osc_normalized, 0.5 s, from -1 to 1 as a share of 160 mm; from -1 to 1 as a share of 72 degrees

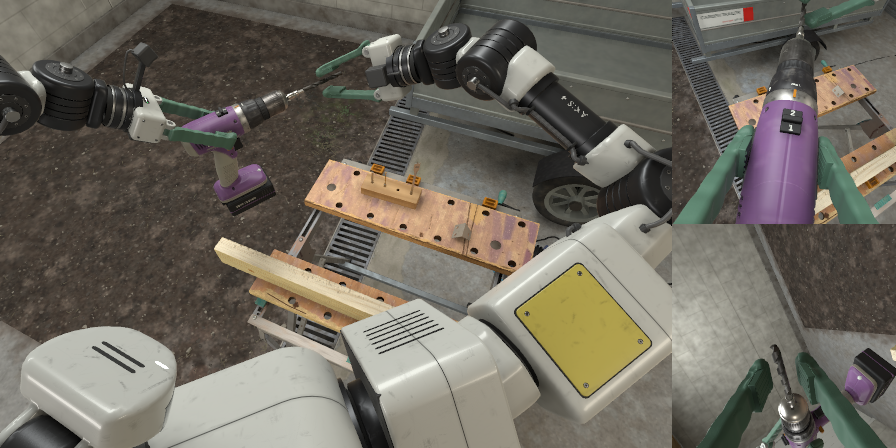R 685 -382 458, 65 63 -43, -47 -11 -88, 24. L 655 -153 442, 13 -75 -65, -98 -18 1, 55. Camera 52 -193 948, 53 -15 -83, -35 -94 -6

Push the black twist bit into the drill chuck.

[-0.010, 0.012, 0.004, 0.010, 0.004, 0.015, 0.61, 0.000, -0.001, 0.000, 0.000, 0.000, 0.000, 0.28]
